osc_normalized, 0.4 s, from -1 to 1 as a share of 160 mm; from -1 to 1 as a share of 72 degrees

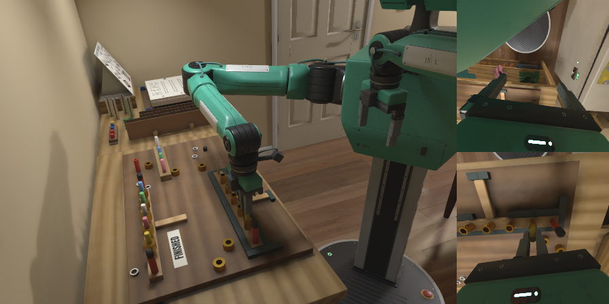R 492 -285 116, 0 0 -100, 50 87 0, 13. L 247 -38 294, -1 0 -100, 67 74 -1, 110. Base. Camera 1042 103 678, -68 -54 -50, -58 81 -8

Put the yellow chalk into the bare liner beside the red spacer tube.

[0.001, 0.001, -0.045, 0.000, 0.000, 0.000, 0.83, 0.000, 0.000, 0.000, 0.000, 0.000, 0.000, -1.00, 0.000, 0.000, 0.000]
